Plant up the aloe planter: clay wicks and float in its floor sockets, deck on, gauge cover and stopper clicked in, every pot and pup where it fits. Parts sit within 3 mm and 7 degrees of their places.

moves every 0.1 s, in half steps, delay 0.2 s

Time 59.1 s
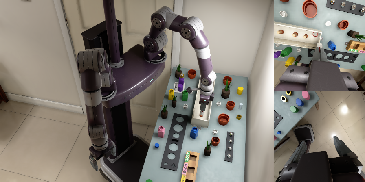C544 R449788433500600500428500430094e447669465 L576810524499600499472499404005e555691545

L501578505
L501556503
L499528502
L499510502
L499500502
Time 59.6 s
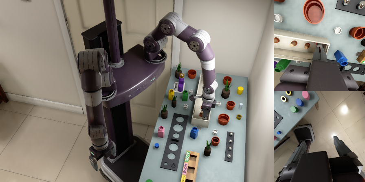C544 R449788433500600500428500430094e447669465 L582831530499600500472500404005e563708543

hold
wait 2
R499498502 L499500502
L499504502
L499508502
L501508503
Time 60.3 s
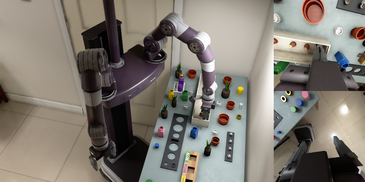C544 R449788433500600500428500430094e447669465 L582833530500600500472500404005e564709543

L502508501
L500508500
L499508502
L498508503
L499508502500500500512
